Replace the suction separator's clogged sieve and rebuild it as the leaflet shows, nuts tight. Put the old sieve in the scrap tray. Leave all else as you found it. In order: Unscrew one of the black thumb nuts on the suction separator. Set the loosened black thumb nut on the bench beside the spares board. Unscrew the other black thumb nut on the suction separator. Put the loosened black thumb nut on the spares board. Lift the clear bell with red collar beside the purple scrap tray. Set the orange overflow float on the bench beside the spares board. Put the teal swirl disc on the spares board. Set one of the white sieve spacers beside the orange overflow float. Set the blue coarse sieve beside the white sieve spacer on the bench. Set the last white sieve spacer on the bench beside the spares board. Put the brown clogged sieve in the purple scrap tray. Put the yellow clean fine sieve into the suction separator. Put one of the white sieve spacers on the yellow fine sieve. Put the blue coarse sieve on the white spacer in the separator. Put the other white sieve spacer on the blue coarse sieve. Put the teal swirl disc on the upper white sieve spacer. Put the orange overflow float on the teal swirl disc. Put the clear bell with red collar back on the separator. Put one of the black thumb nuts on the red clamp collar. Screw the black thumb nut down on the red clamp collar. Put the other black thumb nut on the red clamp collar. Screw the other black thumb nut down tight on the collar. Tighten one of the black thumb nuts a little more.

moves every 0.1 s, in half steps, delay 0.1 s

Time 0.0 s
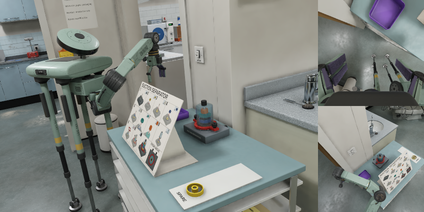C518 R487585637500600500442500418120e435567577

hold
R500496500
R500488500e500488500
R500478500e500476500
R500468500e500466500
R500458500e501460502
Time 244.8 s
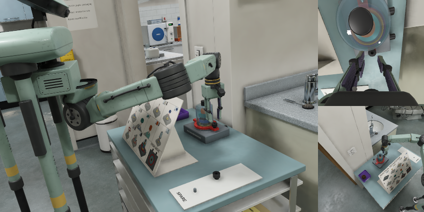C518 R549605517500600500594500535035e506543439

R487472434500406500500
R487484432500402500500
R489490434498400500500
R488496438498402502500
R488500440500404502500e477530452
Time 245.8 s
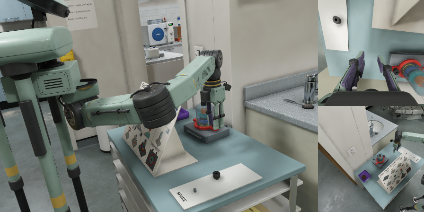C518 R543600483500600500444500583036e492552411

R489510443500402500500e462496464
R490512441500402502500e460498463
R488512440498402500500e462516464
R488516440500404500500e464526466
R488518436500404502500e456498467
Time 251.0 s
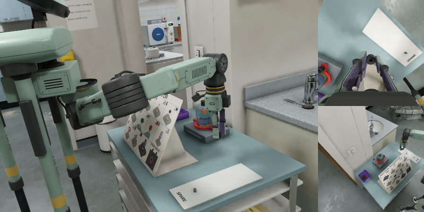C518 R542597468500600500452500412023e480538405

R497458604502492500500e558504555
R494462601502492500500e556510554
R493466605500492500500
R491466606500492500500
R489470604500492500500
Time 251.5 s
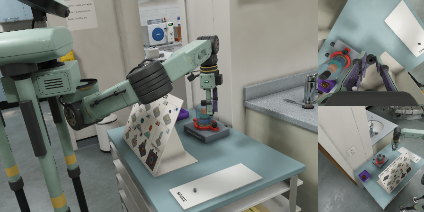C518 R541586493500600500458500409023e492536419

R488472608502492498500
R486478607502494498500
R486482609500494500500
R486490609500492500500
R486500607502492498500
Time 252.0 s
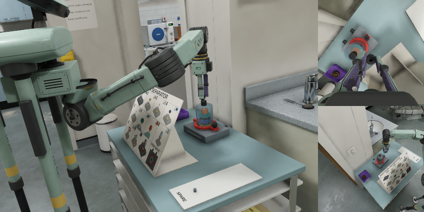C518 R538580522499600500464499407023e502532441

R486516601502494498500
R487534593500494500500
R490562569500494500500
R493584545502496498500
R496598520502496498500
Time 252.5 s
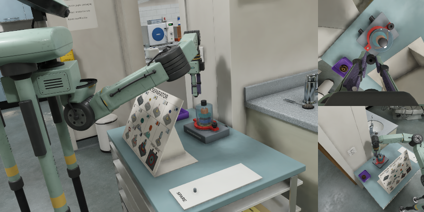C518 R534589549499600499471499404023e509538464

R497598505502496500500
R498578498
R501552496e505516495
R500526498
hold
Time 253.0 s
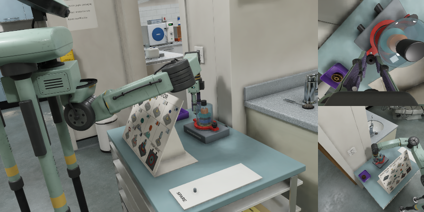C518 R534609551499600500472500404023e512545463

hold
hold
hold
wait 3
R500504500500494500500
R500510500500490498500
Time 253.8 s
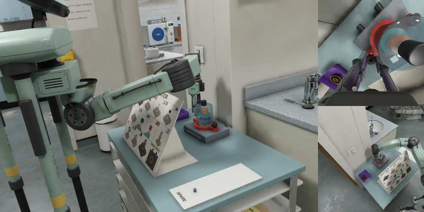C518 R534610551499600500472500404023e512545463

R500516502500486498500
R502516500500484500500
R502512500500486500500
R500510500500490500500
R500506500
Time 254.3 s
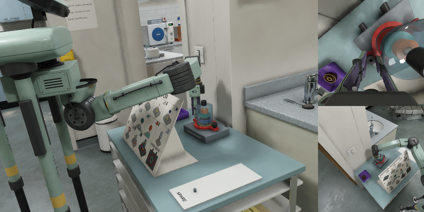C518 R534613551500600500485500401023e512547463

hold
hold
R500500502500550500504
R500500502500598500500
R500500502500618500500
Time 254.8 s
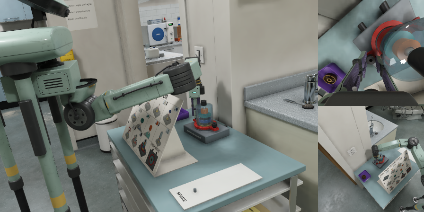C518 R534614551500600500473500404023e512547463

R500500502500620500500
R500500502500620500500
R500500502500600500510
R502500500500518500505
R502500498500432500500
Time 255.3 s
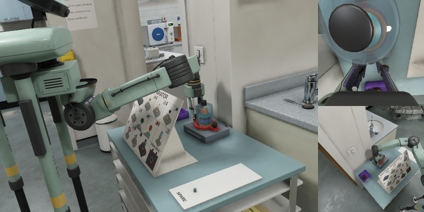C518 R534614551500600500403500477027e511541464

R500500500500390500500
R498502500500382500500
R500500500500382500500
R500500500500398500492
R500500500500482500500
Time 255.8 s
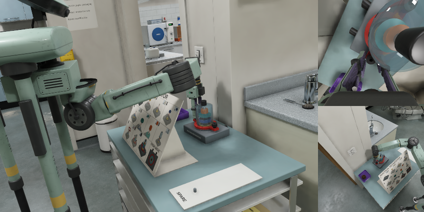C518 R534614551500600500458500409029e512547463

R502500500500568500500
R502500502500612500500
R502500502500618500500e492470509
R502500502500622500496
R502500500500606500510
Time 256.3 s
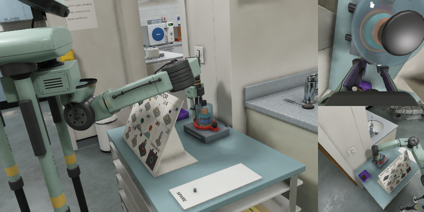C518 R534614551500600500420500440024e512544464

R502500500500520500505
R502500500500432498500
R500500500500390498500
R498502500500382500500
R500500500500378500500
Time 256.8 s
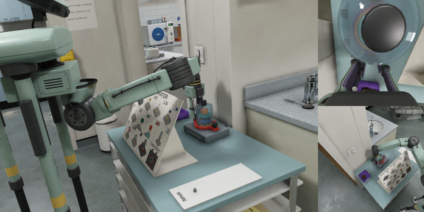C518 R534614551500600500430500428029e512546463

R500500500500398500491
R500500500498480500500
R500502500498572500500
R500502502500610500500
R500502502500620500500
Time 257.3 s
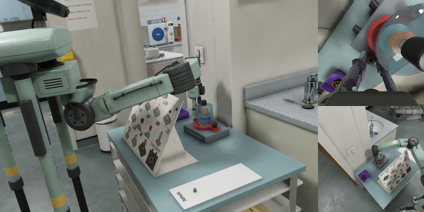C518 R534614551500600500453500412024e512547463

R502502502500620500500
R502500502500604500510
R502500502500520498505
R502500500500430498500
R500502498500390500500e505516497
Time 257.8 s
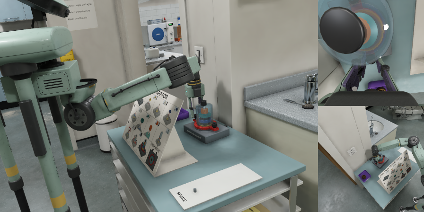C518 R534614551500600500404500473029e511542464

R500500498500382500500
R500500500500380500500
R500500500500396500491
R500500500500482500500
R500500500500568500500
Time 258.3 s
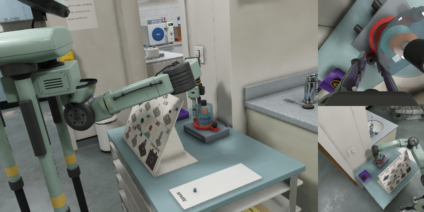C518 R534614551500600500474500404025e512548463

R500500502500610500500
R500500502500618500500
R500500502500622500500
R500500500500610500500
R500500500500566500500
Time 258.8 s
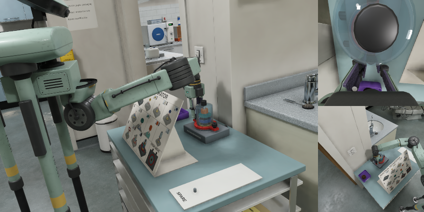C518 R534614551500600500408500462024e511543464

R500500502500524500500
hold
hold
R500500500500450500510
R500500500500400500505
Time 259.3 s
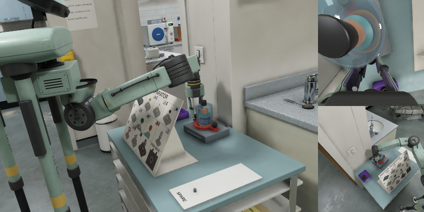C518 R534614551500600500400500490024e511541464

R500500500500382502500
R500502500500382500500
R500500500500380500500
R500500500500394500491
R500500500500480500500
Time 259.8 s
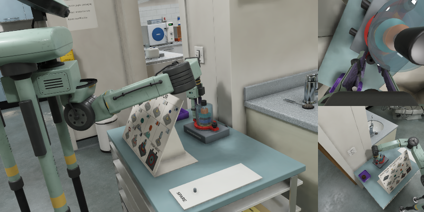C518 R534614551500600500467500406028e513549463

R502502500500570500500e495480503
R502500500500614500500
R502500500500622500500
R502500500500622500500
R502500500500606500510
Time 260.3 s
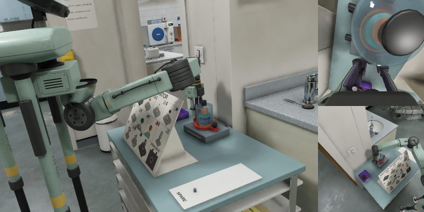C518 R534614551500600500420500440024e512544463

R502500500498522500505
R500500500500434500500
R498500500500390500500
R500502498500382500500
R500500502500380500500
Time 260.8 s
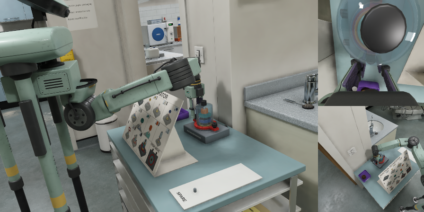C518 R534614551500600500430500428029e512546463

R500500500500400500491
R500500500500480500500
R502502500500568500500
R500502502500610500500
R500502502500618498500
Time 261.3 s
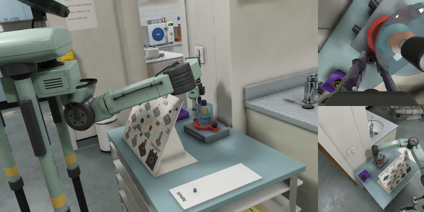C518 R534614551499600500452500412024e512547463

R502502502500620498500
R502500500500604500510e493472507
R502500500500520500505
R502500500500430500500
R500500500500388500500
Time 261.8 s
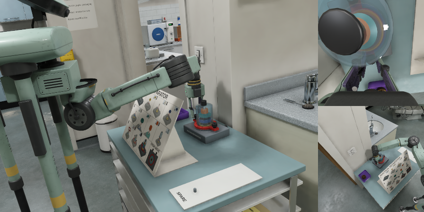C518 R534614551500600500403500474029e511542464

R500502500500380500500
R500500500500382500500
R500500500500396500491
R500500500500480500500
R500502500500568500500
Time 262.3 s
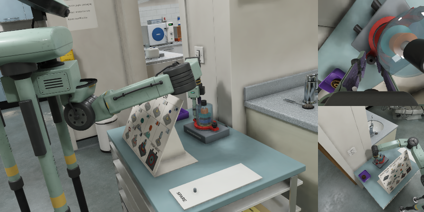C518 R534614551500600500473500404026e513548463

R500502502500612500500
R500502502500620500500
R500502502500618500500
R500502502500602500510
R500502502500522500505
